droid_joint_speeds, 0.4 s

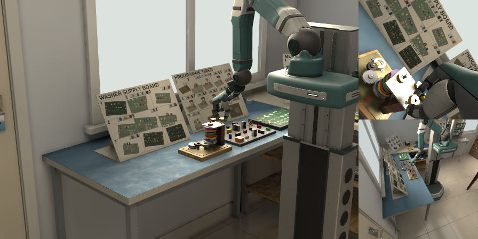R joints 99 52 131 -41 -17, -3 -425 930, -18 -2 -98, 8 -100 1, 9, tips 15 31 124, 15 64 125, 6 45 62. Torso joints 827. Base. Camera 1664 1004 1625, -67 -68 -31, -71 70 -1

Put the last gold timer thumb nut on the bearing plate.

[0.00, 0.03, -0.02, -0.01, -0.01, 1.00, 0.000, 0.000, 0.000, 0.000, 0.000, 0.000, 0.000, 0.000, 0.000, 0.000, 0.000, 0.000, 0.000]
